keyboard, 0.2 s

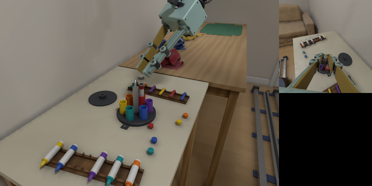R 18 231 565, -59 71 -38, -54 0 84, 28. Camera 407, -1 50 86, 100 2 0

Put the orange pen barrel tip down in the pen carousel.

> a1 r3 s22 k2 e4 l3 z3
